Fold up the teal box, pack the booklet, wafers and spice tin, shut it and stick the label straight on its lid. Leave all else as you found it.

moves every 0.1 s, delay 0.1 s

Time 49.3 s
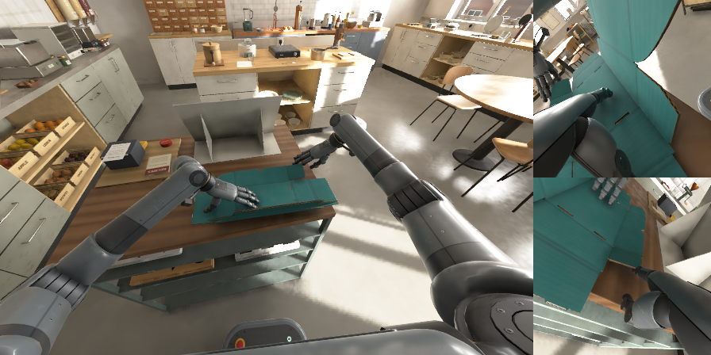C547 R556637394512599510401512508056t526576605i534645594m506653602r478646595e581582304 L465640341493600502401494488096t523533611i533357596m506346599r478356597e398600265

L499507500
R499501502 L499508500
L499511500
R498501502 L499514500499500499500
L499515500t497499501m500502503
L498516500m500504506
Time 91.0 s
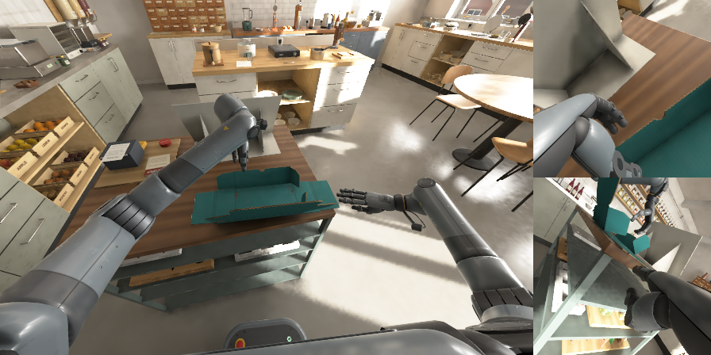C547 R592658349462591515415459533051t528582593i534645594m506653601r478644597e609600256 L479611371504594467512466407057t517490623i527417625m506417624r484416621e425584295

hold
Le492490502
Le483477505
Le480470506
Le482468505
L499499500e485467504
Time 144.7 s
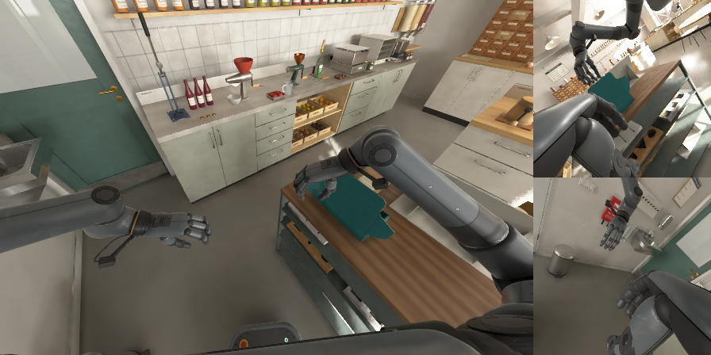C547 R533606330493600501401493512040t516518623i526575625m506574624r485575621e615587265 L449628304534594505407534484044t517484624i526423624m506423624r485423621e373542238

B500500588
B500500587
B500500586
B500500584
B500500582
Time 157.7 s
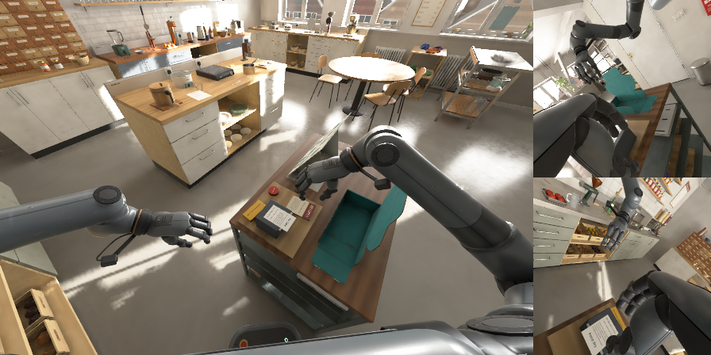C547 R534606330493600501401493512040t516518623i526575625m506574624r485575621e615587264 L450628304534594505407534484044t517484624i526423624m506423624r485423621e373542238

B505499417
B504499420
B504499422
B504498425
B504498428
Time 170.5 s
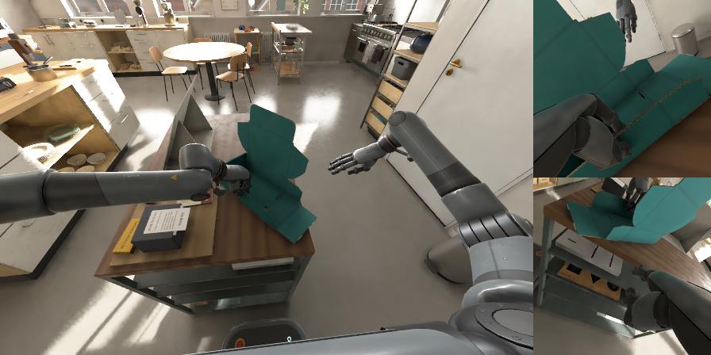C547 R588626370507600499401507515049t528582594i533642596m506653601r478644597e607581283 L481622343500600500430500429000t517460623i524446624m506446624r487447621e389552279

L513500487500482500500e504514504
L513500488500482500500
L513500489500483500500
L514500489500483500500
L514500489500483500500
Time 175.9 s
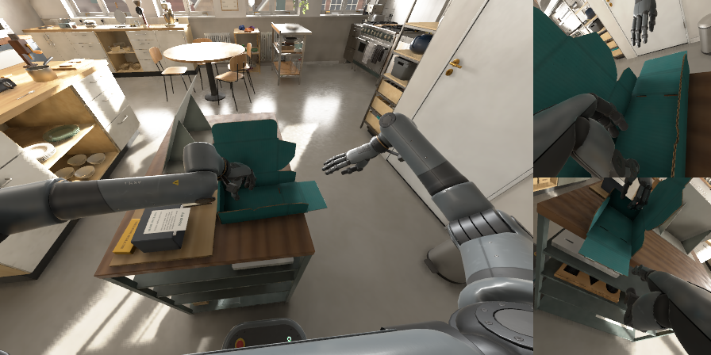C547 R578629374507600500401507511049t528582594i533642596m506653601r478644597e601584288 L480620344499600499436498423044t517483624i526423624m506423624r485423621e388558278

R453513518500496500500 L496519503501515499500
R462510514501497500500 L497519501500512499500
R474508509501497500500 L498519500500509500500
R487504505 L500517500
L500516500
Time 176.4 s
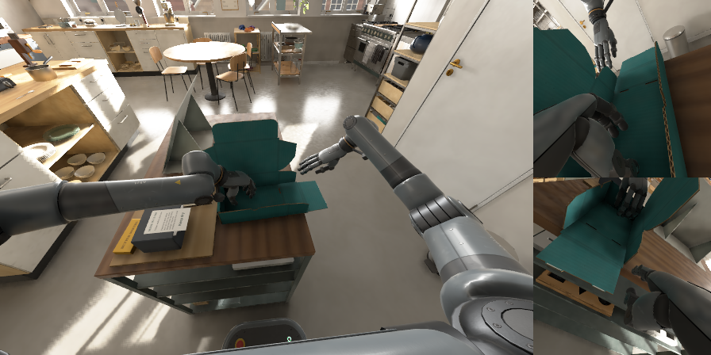C547 R558635381507600500400507505049t528582594i533642596m506653601r478644597e590585296 L479631345500600499420499440044t517483624i526423624m506423624r485423621e389560279

L500513499
L500509499
L499506499500500500500
Lm500499501
Li500499501
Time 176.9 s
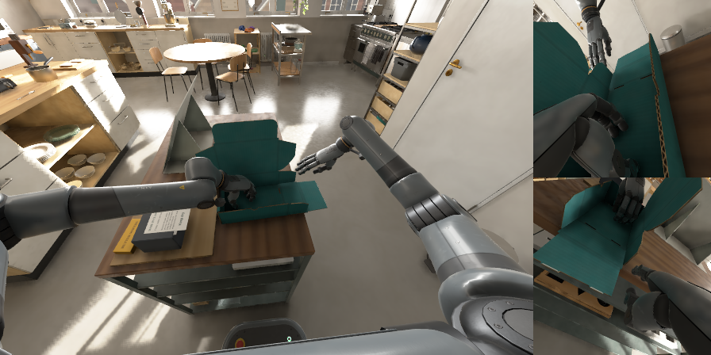C547 R558635382507600500400507505049t528582594i533642596m506653601r478644597e590585297 L479634345500600500420500440043t517484623i526424624m506424624r485423621e389562280

Lm500498501
Li500498501
hold
Li500497500
R500501502
Lm500497500
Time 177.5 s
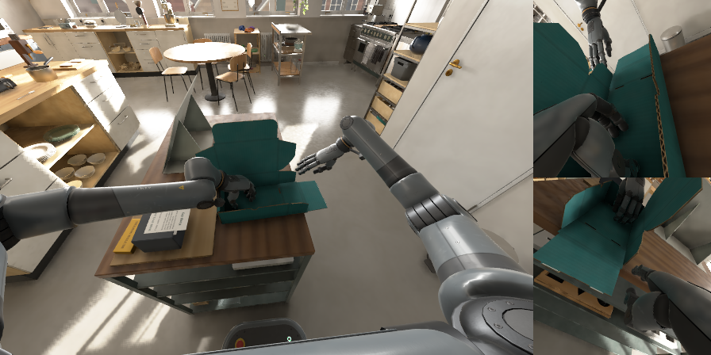C547 R558635382507600500400507505049t528582594i533642596m506653601r478644597e590585297 L479634345501600500420501440043t517483623i526424625m506424624r485423621e389562279

hold
Li500497500
Lm500498501
L500507499
L500510499
L500512499
L499513499i500497501m500498501
hold
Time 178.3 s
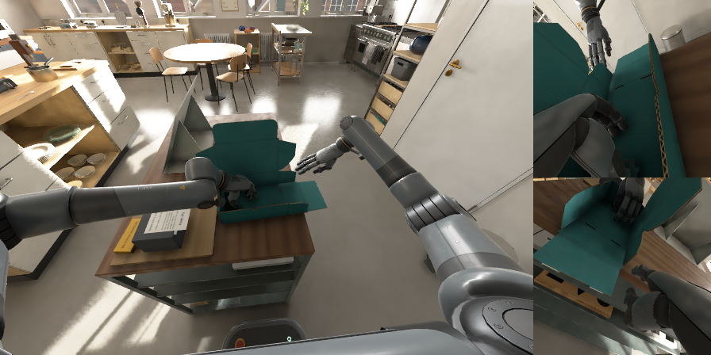C547 R558635382507600501400507505049t528582594i533642596m506653601r478644597e590585297 L479634346500600501420501440044t517484623i526424625m506423624r485423621e390562280

hold
R492502501 L499514499
R482502499499500501500
R473502496
R469502493499498500500 Li500496500
R476501487499494500500 Lt501498501i500495500
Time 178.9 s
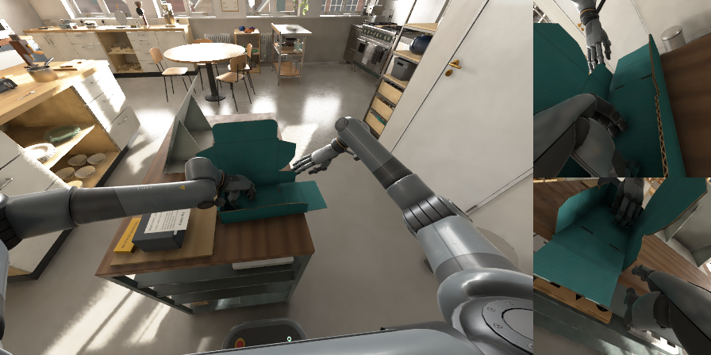C547 R550635380506600500400506505049t528582594i533642596m506653601r478644597e589588297 L479634346501600501420501440044t517485623i526424625m506423624r485423621e390562280

R487501481499491500500
R493500476500490500500
R493499473500491500500i500501500
R491497470499494500500 Lt501497500
R487496470499497500500 Li500498501
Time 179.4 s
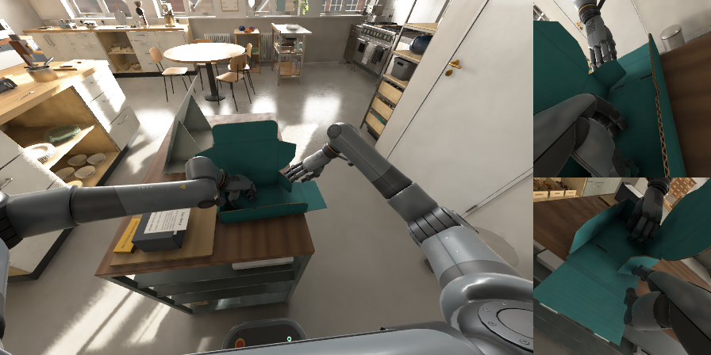C547 R543634366507600501401507490049t528582594i533643597m506652602r478644597e594591290 L479634346500600500420500440045t517484624i526422624m506423624r485423621e390562280

R481496472 Lm500497501
R476497477i500501498m500502498
R472499486m500502499
R472501495i500500499m500501499 Lt501496500m500497501
R478502504i500499501r500501500 Li500499500
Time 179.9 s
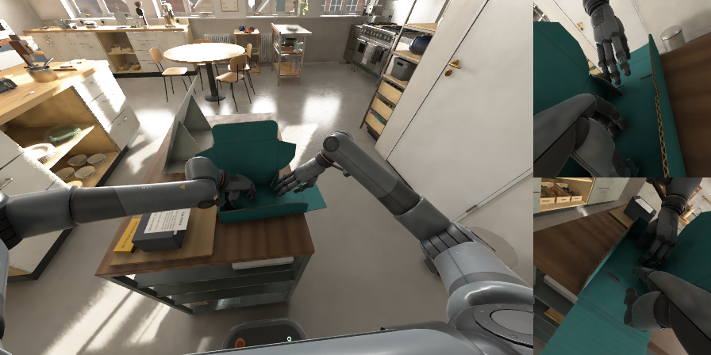C547 R531632355507600501401507489050t528582594i533644595m506654601r478643598e596595286 L479634346500600501420501440045t517484624i526422625m506423625r485423621e390562280

R487503508m500499500r500500501
R500503506r500501500 L499515499
R512501503r500501499
R524500501r500503495
R533500502r500504495 Lt501496499
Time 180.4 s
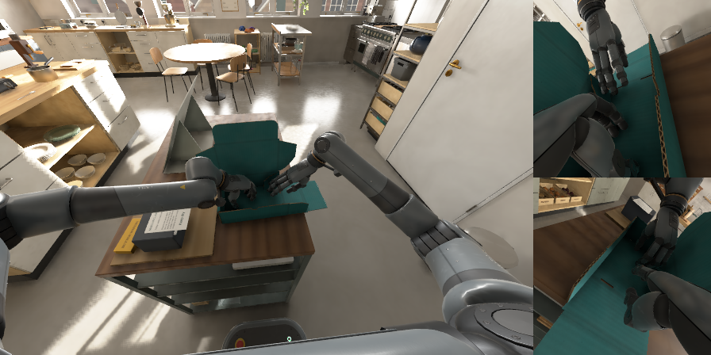C547 R531632356507600501401507488049t528582594i533643596m506653601r478644598e596594286 L479634346500600501420501440045t517484624i526422625m506423625r485423621e390562281

R539501506 Li500500501
R542502511r500504495 Lt501495499
R545503514r500501498
R546503512r500499501 Li500501500
R540503499 Lm500498501
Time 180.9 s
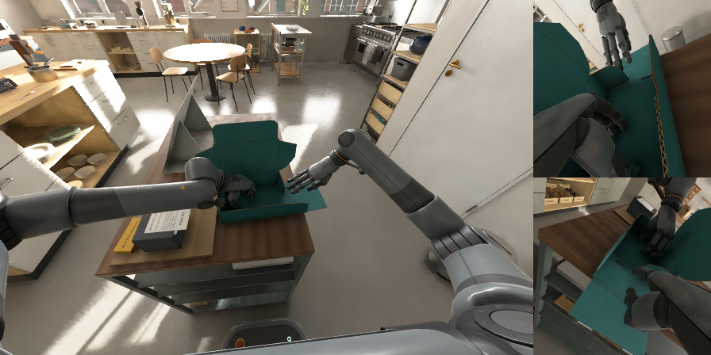C547 R553632359507600501401507488049t528582594i533643596m506653601r478647594e602591283 L480634346501600501420502440046t517485623i526422625m506423625r485423621e390562280

R530504483r500502498e521495478
R519505466 Lt502493501
R513504455r500502498
R510504450r500499501
R508505450 Lt502493500
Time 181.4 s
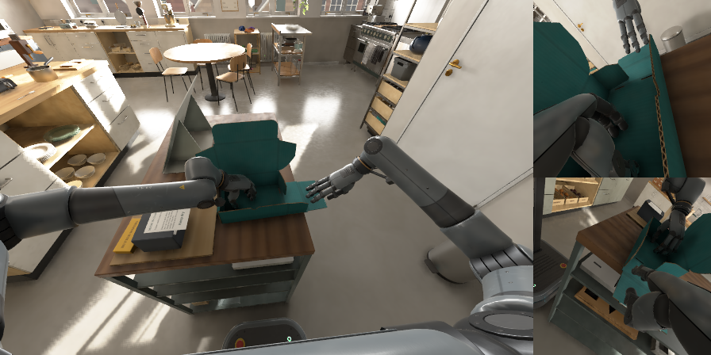C547 R565633344507600501401507488049t528582594i533643596m506653601r478647594e615588264 L479634346500600501420501440045t517484624i526422625m506423625r485423621e390562280

R500505456r500501499
R491504466r500503496 Li500501499
R478502482499499501500 Lt502493499
R468502497499498501500r500501498
R469501515499497500500 Lt502493499
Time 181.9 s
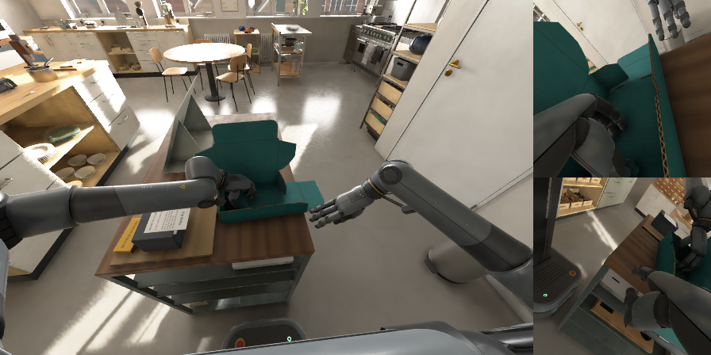C547 R560634325507600501401507488049t528582594i533643596m506653601r478646595e618588253 L479634346500600501420500440045t517484624i526424624m506422625r485423621e390562281

R476501528499496500500r500502497 Li500500501m500498501
R481501533499499500500
R482500532500503500500r500504495 Lt502492499
R481499532500504500500 Li500499500m500499501
R478498531r500504495
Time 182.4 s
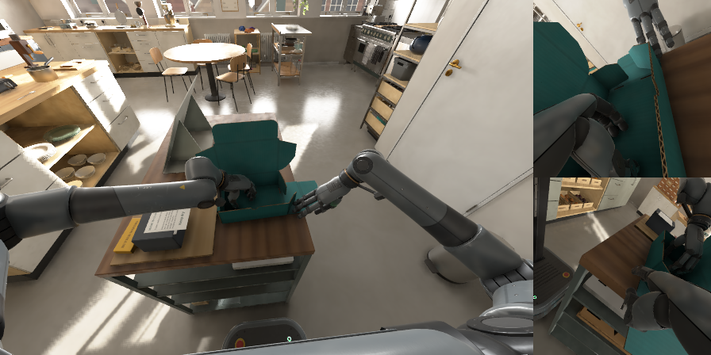C547 R548634338507600500401507486049t528582594i533643596m506653601r478646596e610592270 L479634346500600501420501440044t517484623i526424625m506422625r485423621e389562280

R473498528r500504495
R469499521m500500501r500501499 Lt502493500
R469500511501501500500m500499502r500498502
R470501503i500503496m500501500r501496505 Lt501493500i500499501
R478502496i501504495r501494507
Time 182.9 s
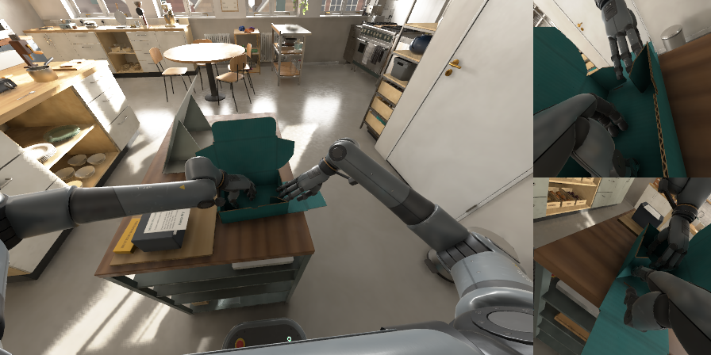C547 R532633347507600501401507487048t528582594i533642597m506652603r478647593e601594281 L479634346500600501420501440043t518482623i526423625m506422625r485423621e390562280

R488503493r501491510 Lt501495500m500500501
R500503494i500501499m500501498r501494507 Lt500495500
R512502499i500499503m500502498r500500501 Li500499500m500501501
R523501504i500496505m500503496r500504496 Lt500496500
R531501507i499496506
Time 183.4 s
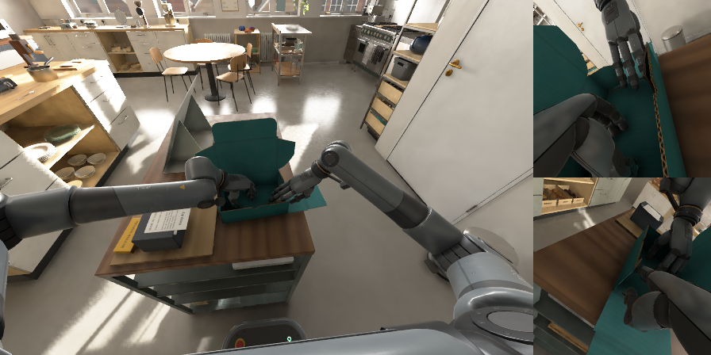C547 R532633345507600501401507488050t528582594i533644595m506654601r478642601e603594278 L479634346500600501420501440043t517482624i526423625m506422625r485423621e390562280

R538501509i499496505m500499500r500504495
R543501510i500498502m500498502r500504495 Lt500496500
R546502510i500501498m500498502r500504495 Lt500497500m500501500
R549503510499500501500i500503496m500499501r500503496
R547504509499503504500 Lt499497500
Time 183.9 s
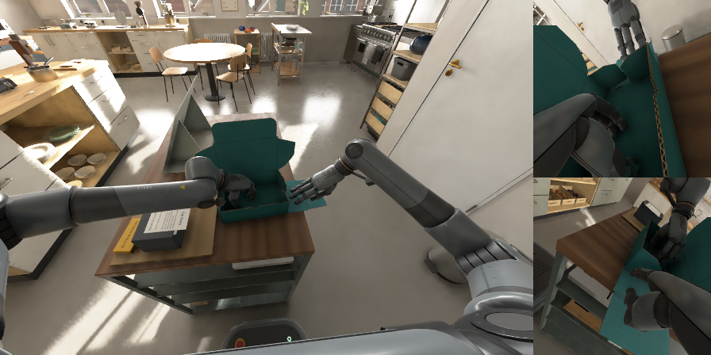C547 R554633349506600501401506488048t528582594i533640599m506653601r478644597e609590274 L479634346500600501420501440043t517482624i526423625m506422625r485423621e390562280

R542507507500506507500i500502498
R536510507500508510500 Lm500501500
R532512506500509512500 Lt499498500
R529512505500510513500
R526512505499510512500 L498515498i500499500m500501501
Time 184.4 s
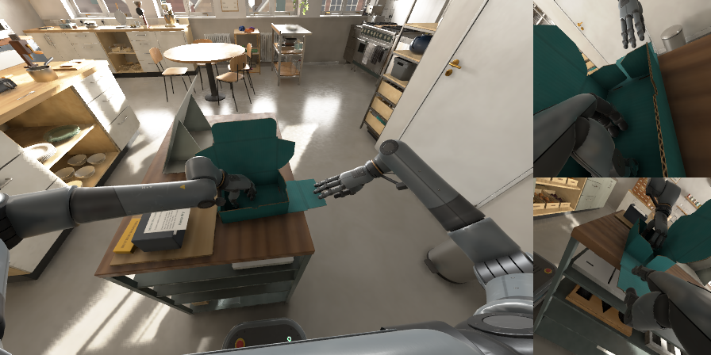C547 R574637352489599501401489501050t528582594i533643596m506653601r478646596e612591267 L479634346500600501420501440043t517482624i526423625m506423624r485423621e390562280

R521510505499509510500
R514507504500506507500
R507504503500503503500 Lt500499500
hold
R499501502500500500500
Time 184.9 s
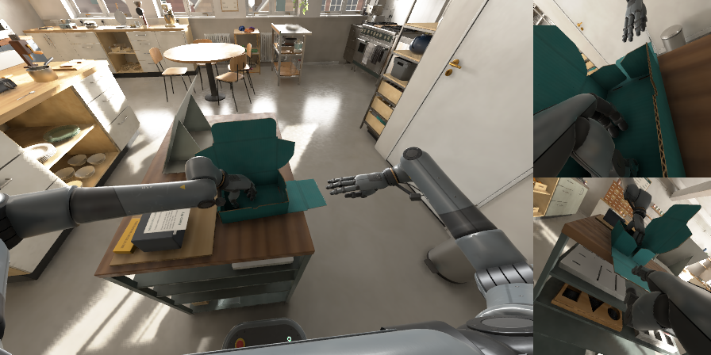C547 R582640353476597503404475512050t528582594i533643596m506653601r478646595e611593265 L479634346500600501420501440043t516483624i526423625m506423625r485423621e389562280

hold
R499503502
R499509503500501502500
R499517504500502505500
R499528506501504508500
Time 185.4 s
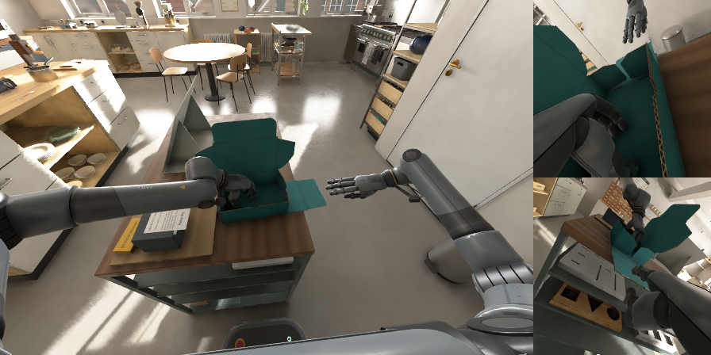C547 R581645354471596504405470514050t528582594i533643596m506653601r478646595e610595266 L479634346500600501420501440043t517483623i526423625m506423625r485423621e390562280

R497535508501505510500 Lt501499500
R492532506501505509500 Lt501500500
R486523504501503506500
R482513500501502503500 Lm500499500
R480504498
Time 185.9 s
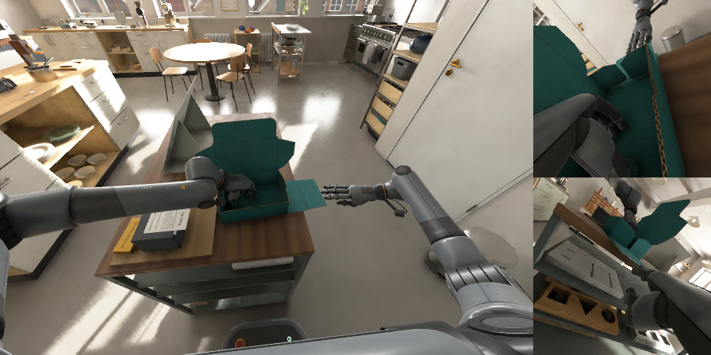C547 R576657355460591508411459519050t528582594i533643596m506653601r478646595e603602267 L479634346500600501420501440043t517483623i526423624m506424624r485423621e389562280

R484494499500500501500 Lt501499501
R489487500500499501500e505497496 Li500498501
R491479502500498501500e507493497 Lt501500501m500499501
R491475502500498501500
R489474503500497500500
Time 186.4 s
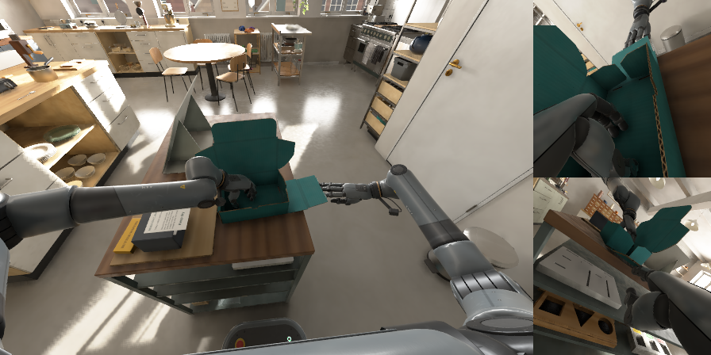C547 R569648354458591508411457517049t528582594i533643597m506652602r478646595e606601264 L479634346500600501420501440043t517483624i526423625m506423625r485423621e390562280

R487475503500495500500m500500501
R484475504500494500500m500499503 Lt501501500
R482476504499493501500m500500501 Li500498500
R481478505499492501500m500501499
R480479506500491500500m500504495 Lt501501501
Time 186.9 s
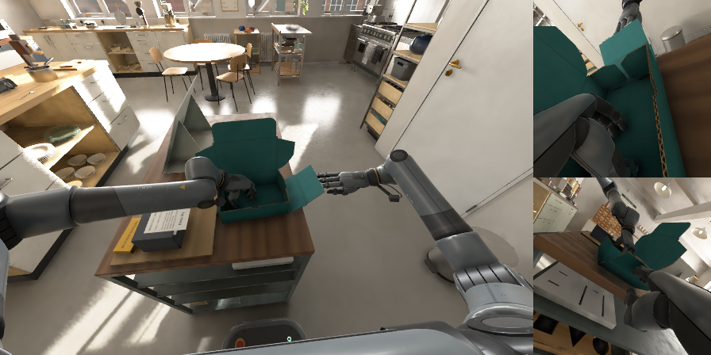C547 R560634355457590502410457505049t528582594i533643597m506651604r478646595e606598269 L479634346501600501420501440043t517483623i526423625m506423625r485423621e389562280

R478481506500490500500
R477483505500490500500m500504495
R475485505500491500500m500504495
R475487505499492500500m500504495 Lt501502500
R480491504499493500500m500504495
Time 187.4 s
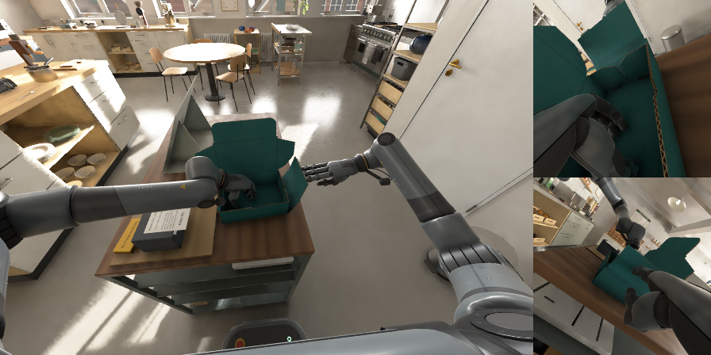C547 R549625357458591496410458491051t528582594i533643597m506655599r478646595e601596278 L479634346500600501420500440043t517483624i526423625m506423625r485423621e390562280

R486495504500495500500m500504495
R492498503m500504494
R497500502m500504494
Rm500501497 Lt501502501
Rm500499502 Lm500498500
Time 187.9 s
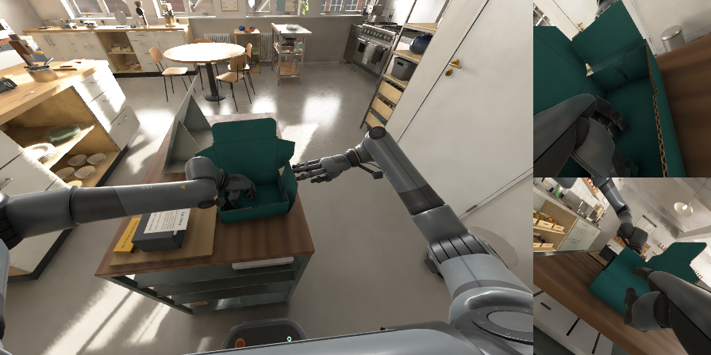C547 R545624357458591494410458487053t528582594i533643597m506659593r478646595e600596281 L479634346500600501420501440043t517483623i526423625m506423625r485423621e389562280

Rm500495507
Rm500490512 Lt501503501
R499502503
R499503503m500500499 Lm500499501
Rm500505495
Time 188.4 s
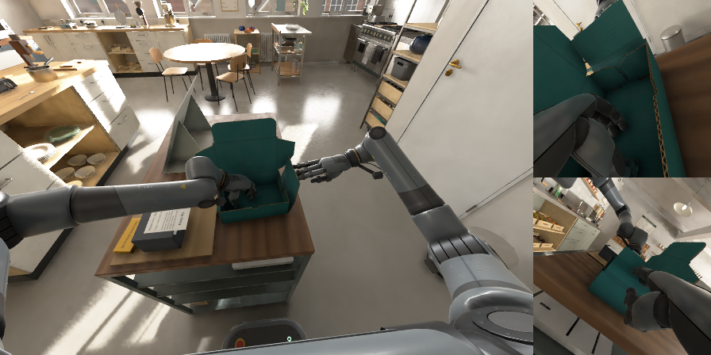C547 R545624357458590494410457487047t528582594i533643597m506649607r478646595e599596281 L479634346500600501420500440044t517483624i526423625m506422625r485423621e390562280

Rm500505495 Lm500500501
Rm500504495
Rm500504495 Lt501503500
R498500502t493463525i496462525m500439522r505453526
R496498501499500501500t489423530i494450528m500426517r505451525 Lt501503500
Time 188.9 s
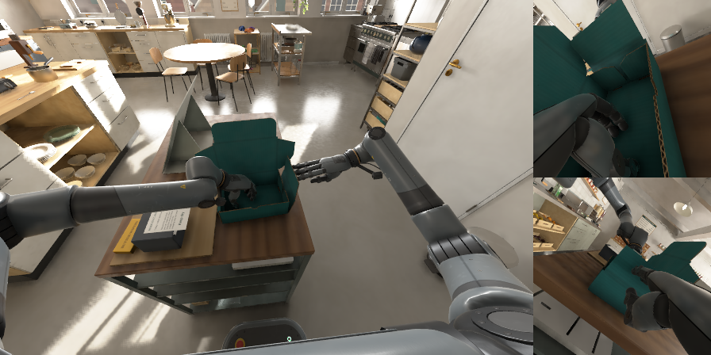C547 R545624357458590494410457487046t527576600i532635604m506640614r479637605e599596281 L479634346500600501420501440044t517483624i526424625m506423625r485423621e390562280

R494497501t490428524m500434508r504461515 Li500497500
R492496501500500502500t495454507i497474506m500481498r502484503
R490494500500500503500t498482499i499490501m500501501r501490501
R489494500499500503500i500497500m500507501
R489494500499500502500m500507501
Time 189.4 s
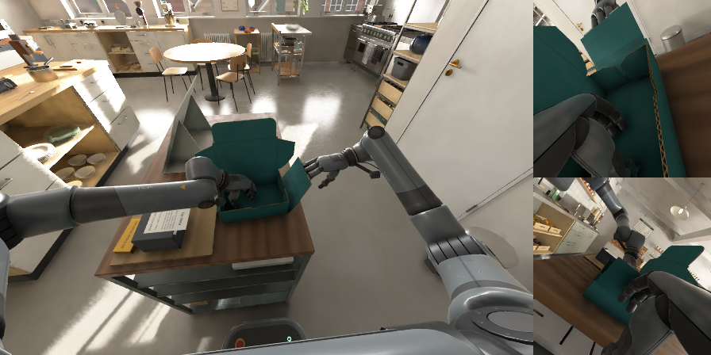C547 R540621356454589493412454488065t517504624i527588625m506582623r483591621e599597281 L479634346500600501420501440044t517484623i526422624m506423625r485423621e390562280

R489494500500499502500i500502500m500507501e500499501
R489494500500499503500m500506501
R489494500499500503500m500505500
R489494500499500503500m500504500
R489494500 Li500499501
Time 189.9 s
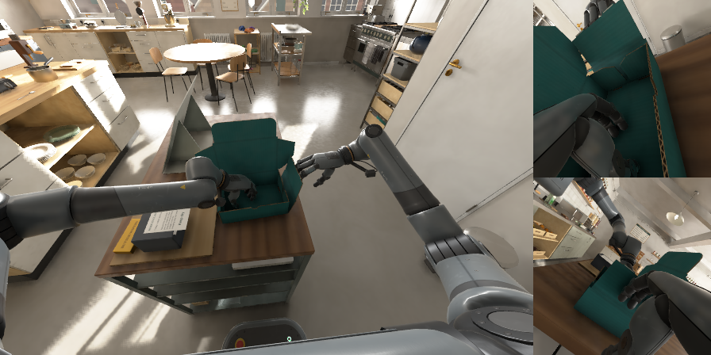C547 R535617355450586492415450487070t517503623i527590625m506590624r484590621e598597281 L479634346500600501420501440044t517484623i526422624m506423625r485423621e390562280

R489494500500500502500m500503500
R489494500499500503500
R489494501499500503500m500502500
R489494501500500502500m500501500 Li500499500
R488495500499500504500 Lt502503501
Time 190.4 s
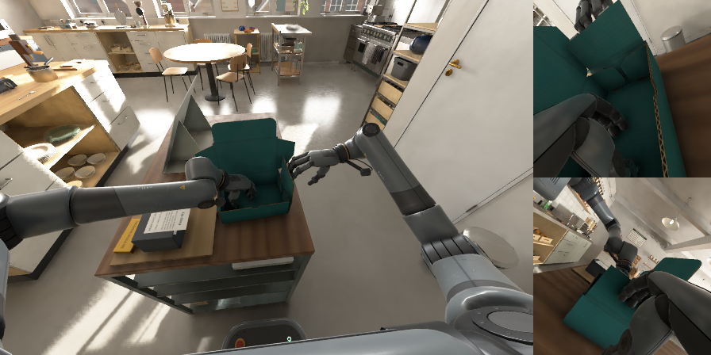C547 R529613354447584492417446487071t517503623i527590625m506591624r484590621e596598281 L480634346501600501420501440044t517484623i526423625m506423625r485423621e389562280

R485498499499500506500
R480502498499500509500m500500501
R475507498498500511500m500499500
R473512497498500511500 Lm500499500
R473516497498500508500
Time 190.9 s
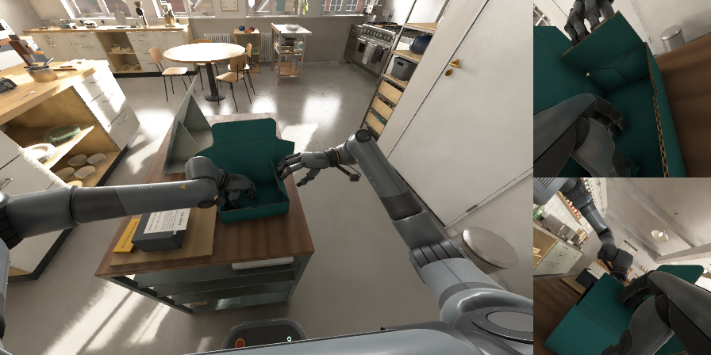C547 R518614352433574490427433489070t517503623i527588625m506590625r484590621e591604280 L479634346500600501420501440044t517484624i526423625m506423625r485423621e389562280

R476517498499500505500i500502500
R483515499 Lt502502500
R490511500
R496506501
hold
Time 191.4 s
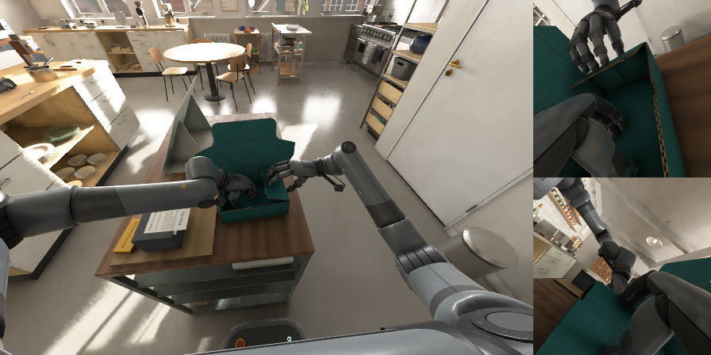C547 R511619351430571489430429489072t516502623i528590625m506591624r484590621e586608279 L479634346500600501420501440044t517484623i526423625m506423624r485423621e389562280

Rt501502501 Li500499500
Li500500499
R498503501500500498500i500495500m500495500r500495500 Li500501500
R498505501500500495500t501500500 Lt502502501i500501500
R497507501501499490500t500499500i500495500r500495500e507492505 Lt501498500m500500501
R497508502502499486500i500495500m500495500r500495500 L497515497t501493500i500503500m500501500
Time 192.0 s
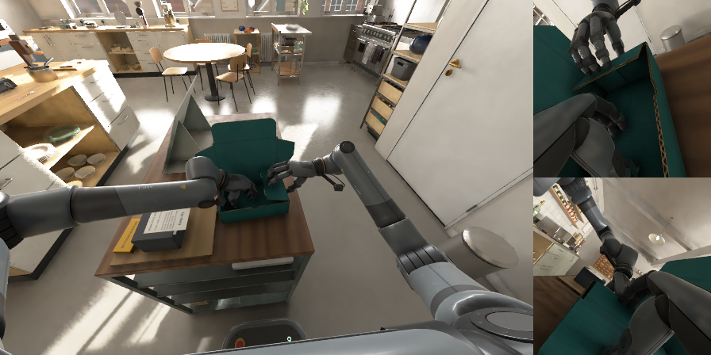C547 R510621351438578490423437488069t517501624i527586625m506587624r484585621e588606280 L480634346500600501420501440045t517484623i526422624m506423624r485423621e390562280

R498508502502499484500t500507500i500497500m500499500 Lt501491499i500504500m500502500
R499508502502499485500
R499507502502500487500t500507500i500497500m500499500r500498500 Lt501493500
R499507502502500488500t500506500i500495500m500497500r500497500 Lt501494500
R500507502501500489500t500505500i500495500m500496500r500496500 Lt501495500i500504500
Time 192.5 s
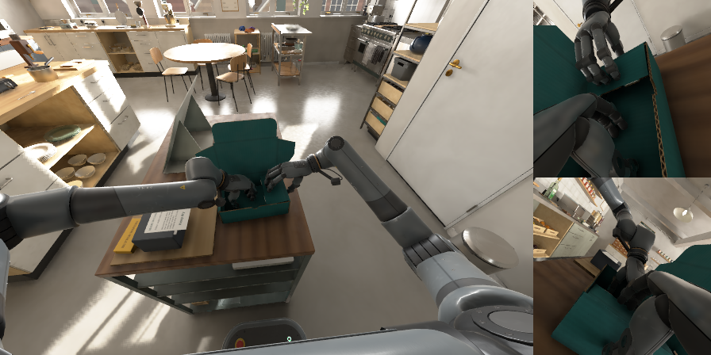C547 R510624351457590493411456485059t517509624i527583625m506585624r484581621e591601284 L479634346500600501420501440043t516482623i526422625m506424624r485423621e390562280

R500506503501500490500t500505500i500495500m500496500r500496500 Lt501497500
R500506502501500491500t500504500i500495500m500496500r500499500 Lt501498500i500503500
R501507502501500492500t500504500i500494500m500496500r500499500 Lm500499500
R501507502501500492500t500504500i500494500m500496500r500499500 Lt501499500i500502500
R502507503501500492500t500504500i500494500m500496500
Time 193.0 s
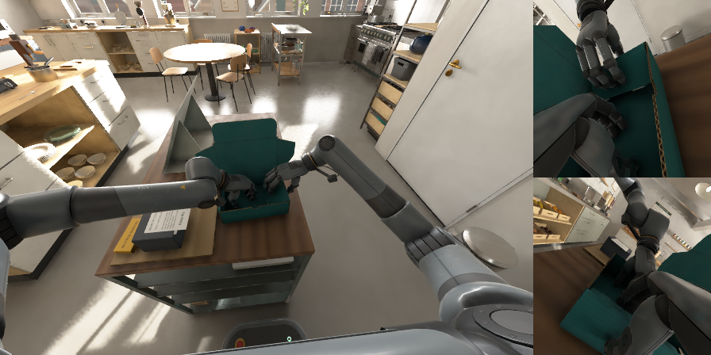C547 R511627351472596495405472485047t517515624i526578625m506580624r485578621e591599286 L480634346500600501420501440043t516483623i526422624m506424624r485423621e390562280

R502506503501500494500t500504500i500494500m500496500
R502505502501500495500t500504499i499494499m500496499r500499500
R502505503501500495500t500504499i499494499m500495500 Lt501498500i500502500
R502504503t500504499i500494499r500499500
R501503502m500497500r500499500
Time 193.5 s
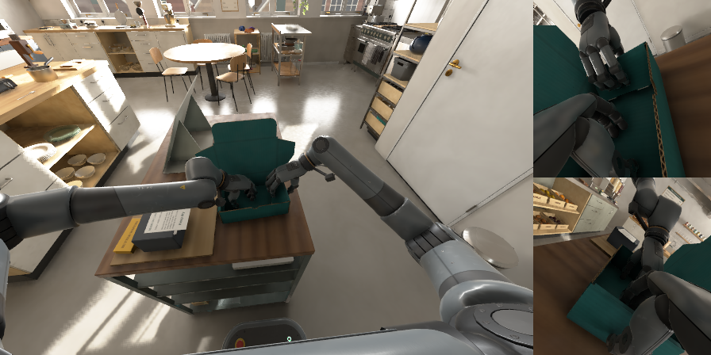C547 R512629352481598497403481484036t517521623i526573624m506574624r485577621e592597287 L480634346501600501420501440043t516483623i526422624m506424624r485423621e390562280

Rt500502500i500495500m500497500 Lt501497500i500503500
Rt500502500i500495500m500497500r500499500
R500501502t500503500i500494500m500497500r500499500
R500501502500500501500t500505499i499493499m500496499
R501502502500500500500t500507499m500496499r500498500
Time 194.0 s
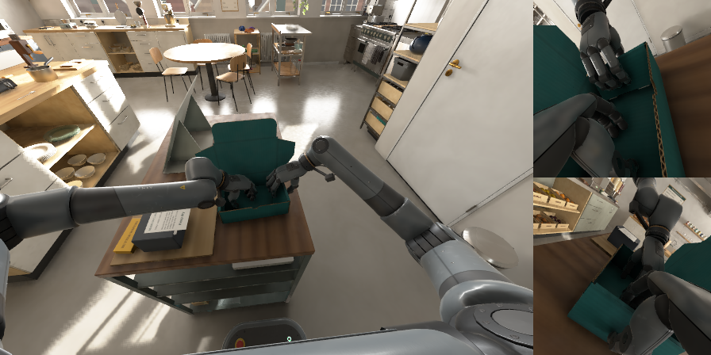C547 R512629352481598497403480484030t517524623i526569625m506571624r485576621e592597287 L480634346501600501420501440043t516483623i526422624m506424624r485423621e390562280

R502503502500500498500t501508499i499493498m500496499
R502503503500500497500t501508499i499493499m500496500
R502503503500500497500t501508498i499492498m500496499r500498500
R502503502500500498500t501509498i499492498m500496499
R503503502500500498500t501509498i499492498m500496499r500498499
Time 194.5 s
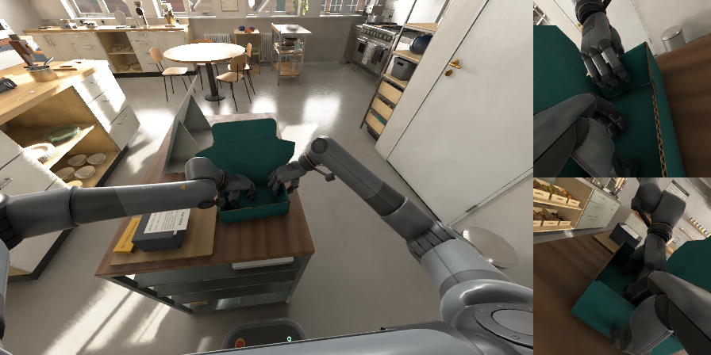C547 R514630352485599498402485484020t517529622i525565624m506567624r485573621e592597287 L480634346501600501420501440043t516483623i526422624m506424624r485423621e390562280

Rt501509498i499491498m500495499r500497499
R504503503t501510498i499490498
R504503503500500499500t501511497i499489497m500494499
Rt501512497i499488497r500499500
R504504503i499487496m500493498r500499500 L498516498t501496500m500501500
